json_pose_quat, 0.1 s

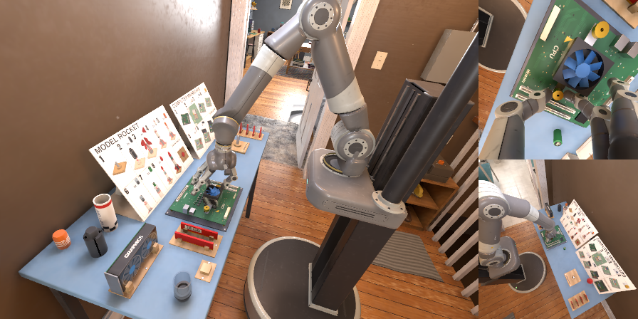R 490 79 61, 4 2 -100, 88 47 5, 18, tips 0 -22 175, 30 98 175, 0 19 177, -30 97 176. Base. Camera 283 764 672, 16 -82 -55, -96 -26 11
{"arm": {"position": [0.490, 0.079, 0.061], "rotation": [0.014, 0.516, 0.856, 0.019], "gripper": 0.018, "thumb": [0.000, -0.022, 0.175], "index": [0.030, 0.098, 0.175], "middle": [0.000, 0.019, 0.177], "ring": [-0.030, 0.097, 0.176]}, "base": [0.000, 0.000, 0.000]}

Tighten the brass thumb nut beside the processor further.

{"arm": {"position": [0.490, 0.079, 0.062], "rotation": [0.013, 0.486, 0.873, 0.019], "gripper": 0.016, "thumb": [0.000, -0.021, 0.175], "index": [0.030, 0.099, 0.175], "middle": [0.000, 0.018, 0.177], "ring": [-0.030, 0.096, 0.176]}}
